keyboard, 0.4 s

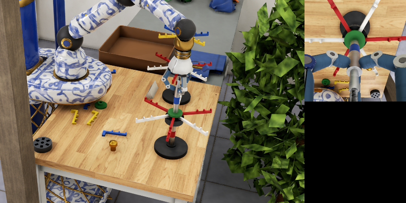R 158 849 1381, 0 100 0, -68 0 -73, 17, tips 0 -18 132, 13 7 131, -14 8 131. Base. Camera 1132, 4 55 84, 100 -7 0

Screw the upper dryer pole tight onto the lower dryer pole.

> s1 e48 x15 middle -1 -1 0
